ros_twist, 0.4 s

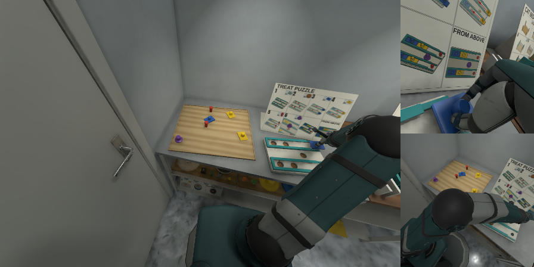R 554 -430 62, 24 0 -97, 56 -82 13, 10, tips 16 28 124, 15 64 126, 7 44 69. Base. Camera 16 183 678, 64 9 -76, 14 -99 0

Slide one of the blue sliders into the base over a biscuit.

twist: {linear: {x: -0.006, y: 0.002, z: -0.002}, angular: {x: -0.01, y: 0.00, z: 0.00}}
gripper: {position: 0.000}
thumb: {thumb_x: 0.000, thumb_y: 0.000, thumb_z: 0.000}
index: {index_x: 0.000, index_y: 0.000, index_z: 0.000}
middle: {middle_x: 0.000, middle_y: 0.000, middle_z: 0.000}
cmd_vel: {linear: {x: 0.000, y: 0.000}, angular: {z: 0.000}}
